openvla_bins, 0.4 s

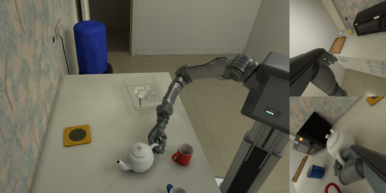R 95 274 1155, 39 72 -58, -90 44 -7, 0, tips 20 57 142, 27 70 148, 7 67 146, -12 51 66, -26 50 60. L 787 247 514, -6 79 61, 59 -47 66, 114, tips 18 13 147, 25 -124 148, 5 -124 149, -15 -125 145, -33 -123 122. Camera 994, 6 -79 -61

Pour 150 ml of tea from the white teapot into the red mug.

128 128 128 129 127 129 44 127 127 129 129 130 128 128 128 128 128 128 129 128 128 129 128 128 128 128 128 128 255 128 128 128 128 128 128 128 128 128 128 128 128 128 128 128
